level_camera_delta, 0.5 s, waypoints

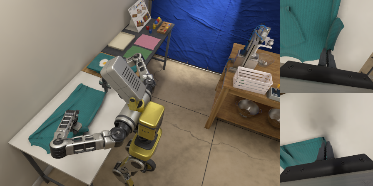R -244 1331 1267, -7 100 3, 91 7 -41, 4. L -405 1266 795, -6 100 3, 91 7 -41, 4. Base. Camera 1385, 3 73 68, 100 -4 0

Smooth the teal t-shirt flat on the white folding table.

R489493505500500502496 L459480518501500503501 B500500500
